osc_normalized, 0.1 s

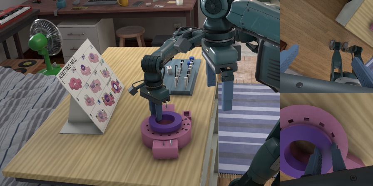R 487 -124 74, 1 0 -100, 56 -83 1, 19. L 387 331 388, 0 0 -100, 0 -100 0, 110. Base. Camera 608 1077 800, -5 -89 -46, -99 11 -10

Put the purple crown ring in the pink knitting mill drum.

[0.000, 0.001, -0.015, 0.000, 0.000, 0.000, 1.00, 0.000, 0.000, 0.000, 0.000, 0.000, 0.000, -1.00, 0.000, 0.000, 0.000]
